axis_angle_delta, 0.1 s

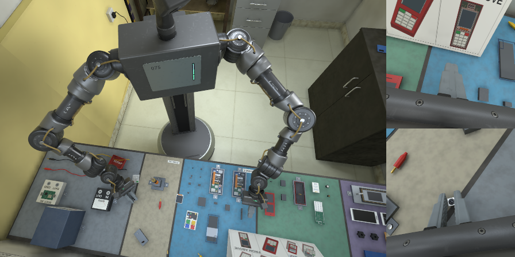R 518 -333 18, 59 32 -74, 47 -88 0, 13. L 696 247 85, 68 -23 -70, -32 -95 0, 0. Base. Camera 644 2 1113, -40 5 -91, 17 98 -3

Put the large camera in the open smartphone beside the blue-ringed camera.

right position: 0.4 0.5 1.7; rotation: 0.00 0.01 1.00 1.0; gripper: 1.2
left position: 0.0 0.0 0.0; gripper: 0.0
base: 0.0 0.0 0.0
